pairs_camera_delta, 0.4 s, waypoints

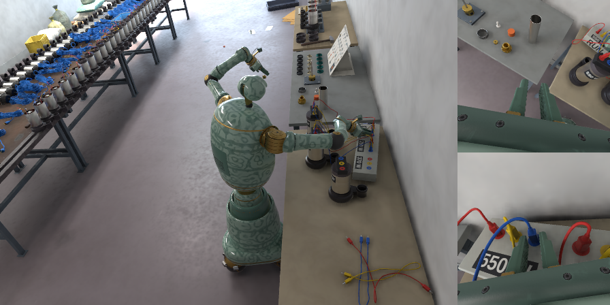R 844 -116 2133, 93 26 26, 5 61 -79, 20. L 244 -515 2301, 75 44 49, 18 58 -80, 20. Base. Camera 1428, -17 -78 -61

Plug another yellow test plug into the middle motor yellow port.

R: position x=-22 y=-9 z=-7 rotation rx=+0.0 ry=-3.9 rz=+6.6 | L: position x=+0 y=+0 z=+1 | base forward=+0 left=+0 turn_left=+0.0
